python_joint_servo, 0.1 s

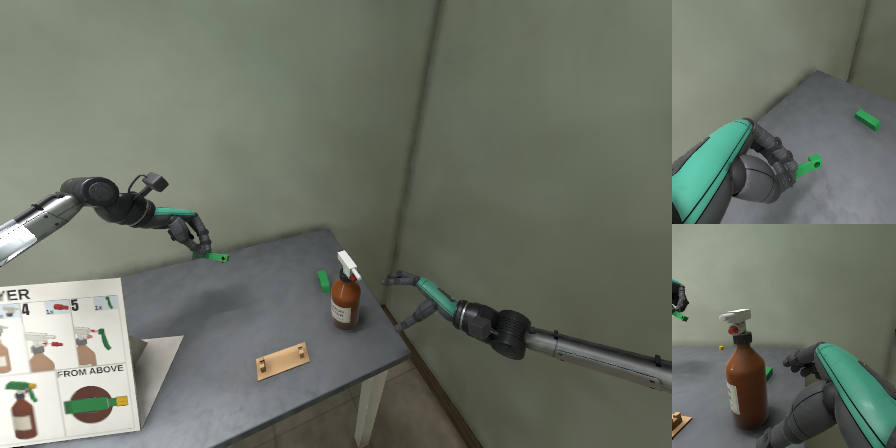R joints 62 67 -97 108 51 14 56, 453 -103 982, 9 77 -63, 88 24 42, 92, tips 15 -6 125, 21 101 126, 4 100 125, -12 101 122, -28 100 104. L joints 32 69 -21 97 83 -70 24, 499 353 1084, -13 -38 -92, -99 -2 15, 0, tips 15 -40 124, 24 -51 125, 5 -55 125, -10 -43 56, -22 -42 51. Torso joints 367. Base. Camera 100 6 1444, 82 6 -56, 7 -100 0
right.servo_j([1.083, 1.164, -1.701, 1.877, 0.890, 0.249, 0.983])
right.gripper.move(0.092)
right.move_thumb(0.015, -0.006, 0.125)
right.move_index(0.021, 0.101, 0.126)
right.move_middle(0.004, 0.100, 0.125)
right.move_ring(-0.012, 0.101, 0.122)
right.move_little(-0.028, 0.100, 0.104)
left.servo_j([0.566, 1.197, -0.366, 1.686, 1.445, -1.216, 0.411])
left.gripper.move(0.000)
left.move_thumb(0.015, -0.040, 0.124)
left.move_index(0.024, -0.051, 0.125)
left.move_middle(0.005, -0.055, 0.125)
left.move_ring(-0.010, -0.043, 0.056)
left.move_little(-0.022, -0.042, 0.051)
torso.move(0.367)
base.move(0.000, 0.000, 0.000)

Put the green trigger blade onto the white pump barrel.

right.servo_j([1.056, 1.116, -1.723, 1.808, 0.964, 0.355, 1.144])
right.move_thumb(0.015, -0.007, 0.125)
right.move_middle(0.004, 0.101, 0.125)
right.move_ring(-0.012, 0.102, 0.122)
left.move_thumb(0.010, -0.053, 0.119)
left.move_index(0.023, -0.048, 0.124)
left.move_middle(0.005, -0.045, 0.119)
left.move_ring(-0.011, -0.043, 0.056)
left.move_little(-0.021, -0.041, 0.052)
